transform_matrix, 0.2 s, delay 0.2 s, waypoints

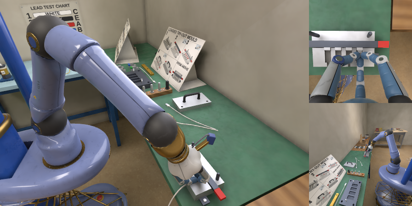R 528 -236 46, 43 11 -90, -19 -96 -21, 3, tips 0 -10 147, 8 5 146, -8 4 146. Base. Camera 387 -556 532, 7 83 -55, 99 -11 -4
matrix: 0.884 -0.194 0.425 0.528 -0.264 -0.958 0.111 -0.236 0.386 -0.210 -0.898 0.046; gripper: 0.003; thumb: 0.000 -0.010 0.147; index: 0.008 0.005 0.146; middle: -0.008 0.004 0.146
base: 0.000 0.000 0.000

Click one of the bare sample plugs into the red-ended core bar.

matrix: 0.884 -0.194 0.425 0.534 -0.263 -0.958 0.111 -0.235 0.386 -0.210 -0.898 0.045; gripper: 0.000; thumb: 0.000 -0.011 0.147; index: 0.009 0.005 0.147; middle: -0.002 0.004 0.144
